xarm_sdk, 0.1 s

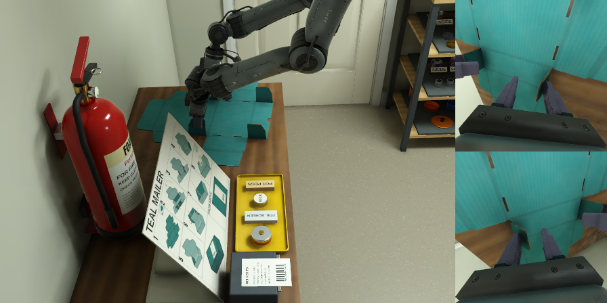R 489 -112 62, 17 34 -93, -3 94 34, 42. L 487 49 61, 17 -34 -93, 3 94 -34, 53. Base. Camera 99 1301 1025, 18 -74 -65, -98 -18 -7
right.set_servo_cartesian([488.5, -111.8, 61.6, 160.0, 9.8, 178.4])
right.set_gripper_position(378)
left.set_servo_cartesian([487.0, 48.8, 61.0, -159.9, 9.8, -178.2])
left.set_gripper_position(479)
base.move(0.0, 0.0, 0.0)

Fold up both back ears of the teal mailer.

right.set_servo_cartesian([488.5, -93.8, 51.5, 158.1, 9.8, 178.5])
right.set_gripper_position(376)
left.set_servo_cartesian([487.9, 31.3, 51.9, -157.7, 9.8, -177.8])
left.set_gripper_position(376)
base.move(0.0, 0.1, 0.0)
